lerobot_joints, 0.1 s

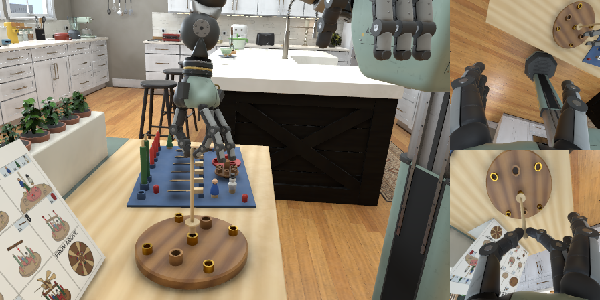R joints 107 17 -116 97 -54 10 35, 552 0 244, 10 21 -97, -73 67 7, 2, tips 0 -11 144, 23 78 145, 0 9 146, -23 78 145. L joints 162 47 -139 121 -78 42 -122, 417 301 479, 0 0 -100, 0 -100 0, 126, tips 0 76 145, 23 -74 147, 0 -74 147, -23 -74 147. Torso joints 824. Base. Camera 683 680 493, -26 -90 -34, -96 27 3
{"right_j1.pos": 106.8, "right_j2.pos": 16.7, "right_j3.pos": -116.2, "right_j4.pos": 96.8, "right_j5.pos": -53.7, "right_j6.pos": 9.8, "right_j7.pos": 34.8, "right_grip.pos": 2, "right_thumb_x.pos": 0.0, "right_thumb_y.pos": -10.6, "right_thumb_z.pos": 144.3, "right_index_x.pos": 23.0, "right_index_y.pos": 77.7, "right_index_z.pos": 145.3, "right_middle_x.pos": 0.0, "right_middle_y.pos": 9.0, "right_middle_z.pos": 145.9, "right_ring_x.pos": -23.0, "right_ring_y.pos": 77.7, "right_ring_z.pos": 145.3, "left_j1.pos": 161.6, "left_j2.pos": 46.7, "left_j3.pos": -138.7, "left_j4.pos": 121.1, "left_j5.pos": -78.4, "left_j6.pos": 42.0, "left_j7.pos": -121.6, "left_grip.pos": 100, "left_thumb_x.pos": 0.0, "left_thumb_y.pos": 75.7, "left_thumb_z.pos": 144.9, "left_index_x.pos": 23.0, "left_index_y.pos": -74.0, "left_index_z.pos": 146.6, "left_middle_x.pos": 0.0, "left_middle_y.pos": -74.0, "left_middle_z.pos": 146.5, "left_ring_x.pos": -23.0, "left_ring_y.pos": -74.0, "left_ring_z.pos": 146.5, "t1.pos": 823.9, "forward.pos": 0.0, "left.pos": 0.0, "turn_left.pos": 0.0}

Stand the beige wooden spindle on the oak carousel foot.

{"right_j1.pos": 106.5, "right_j2.pos": 16.6, "right_j3.pos": -116.3, "right_j4.pos": 96.5, "right_j5.pos": -53.5, "right_j6.pos": 9.6, "right_j7.pos": 34.7, "right_grip.pos": 0, "right_thumb_x.pos": 0.0, "right_thumb_y.pos": 2.6, "right_thumb_z.pos": 138.4, "right_index_x.pos": 23.0, "right_index_y.pos": 77.6, "right_index_z.pos": 145.4, "right_middle_x.pos": 0.0, "right_middle_y.pos": -11.7, "right_middle_z.pos": 135.1, "right_ring_x.pos": -23.0, "right_ring_y.pos": 77.6, "right_ring_z.pos": 145.4, "left_j1.pos": 161.6, "left_j2.pos": 46.7, "left_j3.pos": -138.7, "left_j4.pos": 121.1, "left_j5.pos": -78.4, "left_j6.pos": 42.0, "left_j7.pos": -121.6, "left_grip.pos": 100, "left_thumb_x.pos": 0.0, "left_thumb_y.pos": 75.7, "left_thumb_z.pos": 144.9, "left_index_x.pos": 23.0, "left_index_y.pos": -74.0, "left_index_z.pos": 146.6, "left_middle_x.pos": 0.0, "left_middle_y.pos": -74.0, "left_middle_z.pos": 146.6, "left_ring_x.pos": -23.0, "left_ring_y.pos": -74.0, "left_ring_z.pos": 146.5, "t1.pos": 823.9, "forward.pos": -0.1, "left.pos": 0.0, "turn_left.pos": 0.0}
